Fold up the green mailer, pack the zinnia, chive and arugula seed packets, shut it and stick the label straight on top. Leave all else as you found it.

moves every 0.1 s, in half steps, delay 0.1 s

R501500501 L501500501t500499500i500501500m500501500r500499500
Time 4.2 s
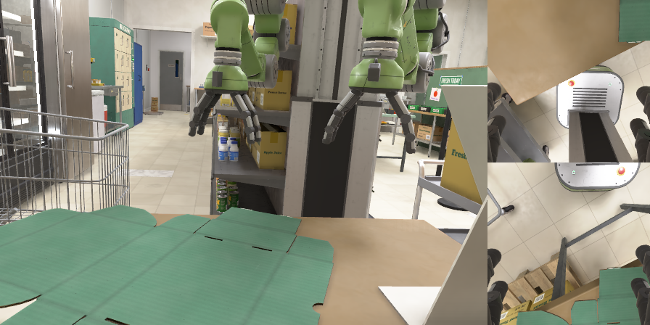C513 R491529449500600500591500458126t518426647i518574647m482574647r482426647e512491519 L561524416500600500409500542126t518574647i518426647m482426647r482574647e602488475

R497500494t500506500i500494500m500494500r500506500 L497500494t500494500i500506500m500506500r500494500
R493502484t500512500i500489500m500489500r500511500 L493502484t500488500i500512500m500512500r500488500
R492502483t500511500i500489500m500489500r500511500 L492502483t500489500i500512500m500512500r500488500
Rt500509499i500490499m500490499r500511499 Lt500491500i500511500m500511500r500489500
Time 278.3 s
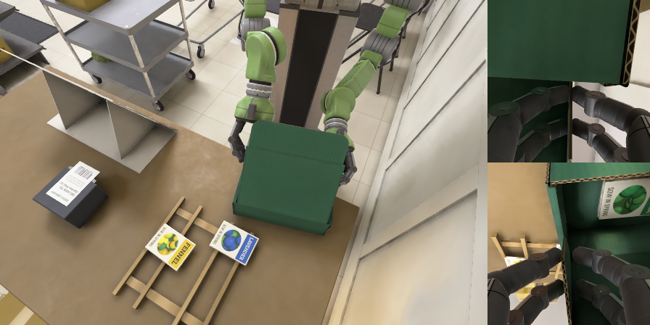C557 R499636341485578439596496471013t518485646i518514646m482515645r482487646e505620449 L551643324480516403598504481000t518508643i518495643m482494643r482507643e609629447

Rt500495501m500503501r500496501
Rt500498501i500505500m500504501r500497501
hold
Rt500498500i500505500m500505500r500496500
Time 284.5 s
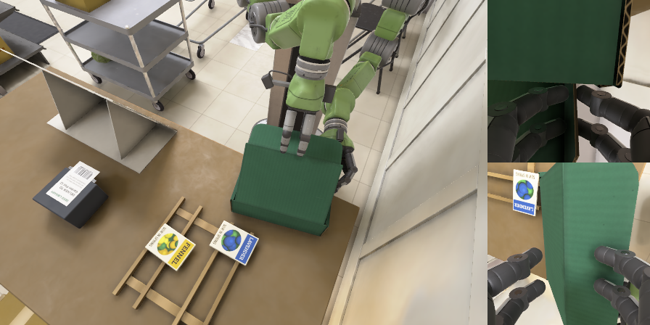C557 R524616338491594467525534591050t518467647i518533647m482534647r482467647e514596423 L551643324480516403598504481006t519514644i518492643m482490643r482512643e609631447

Rm500501500 Lt500502502i500493502m500496502r500504502
Lt500506502i500489502m500491503r500508502
Lt500506501i500489502m500490503r500508502
Lt500505501i500493502r500507502
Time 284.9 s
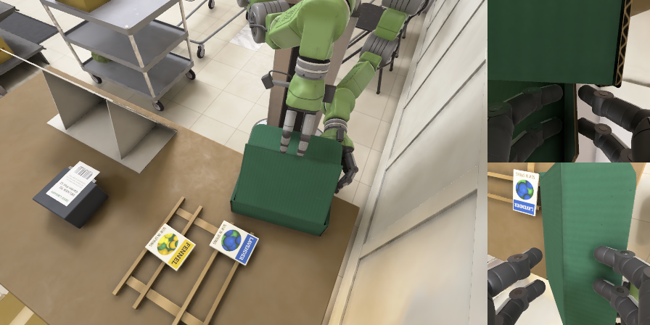C557 R524616338491594467525534591050t518467647i518533647m482533647r482467647e514596423 L551643324480516403598504481017t519518646i518484645m482484645r482516645e609631447

Lt500503501i500496501m500496501
Lt500504501i500496501m500496501r500504501
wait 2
Ri500501500
L508498527504502499500i500499500m500499500r500501500
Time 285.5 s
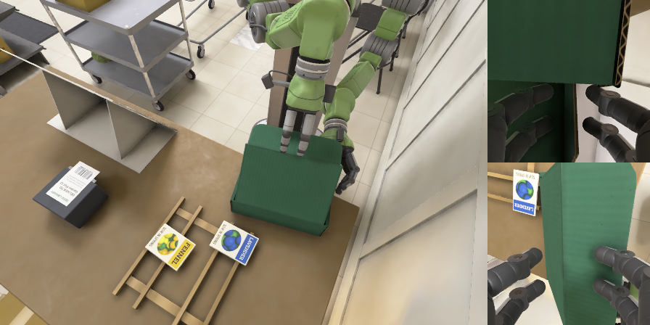C557 R524616338491594467525534591050t518467647i518533647m482533647r482467647e514596423 L551643324480516403598504481031t519524647i518477647m482477647r482523647e609631447

L521498568511504496500m500499500r500501500
L531498581516504493500
L531496554520502492500
L537498517524496495500
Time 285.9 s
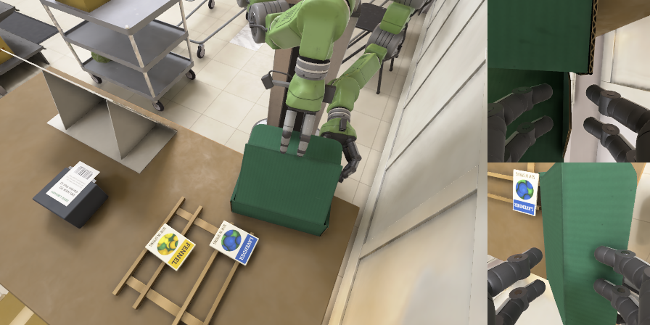C557 R524616338491594467525534591050t518467647i518533647m482534647r482467647e514596423 L555643336479525405598502479032t519524647i518476647m482476647r482524647e617626456

L554500490526490496500
L560500469530492496500
L554500451531500499500
Rm500500501 L537496435530508503500
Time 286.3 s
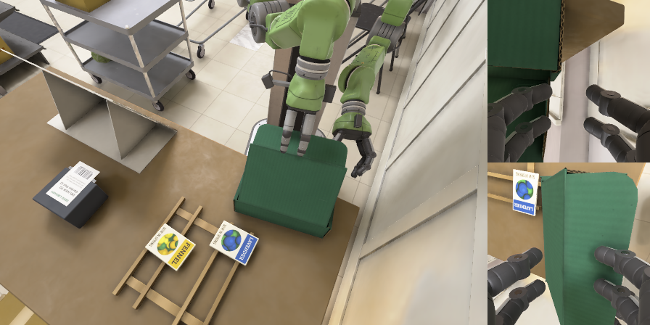C557 R524616338492594467525534591050t518467647i518533647m482534646r482467647e514596423 L566643333484543411599504484032t519524647i518476647m482474647r482524647e610624455

L520494422530510503500
L503496415530514505500m500503499
L491500414527516506500
Rm500502500 L483504414527516508500m500503499
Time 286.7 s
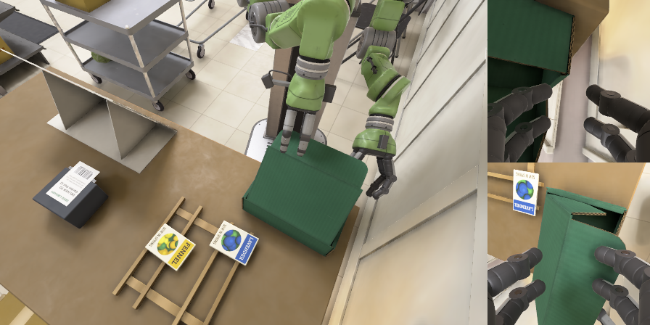C557 R524616338492594467525534591050t518467647i518533647m482532647r482467647e514596423 L569644319477558422597509478032t519524647i518476647m482474647r482524647e602625440

L478504415527516508500
Rm500503500 L476508417527518506500
L471512422525520506500
Rm500503500 L455516428525520506500m500500501
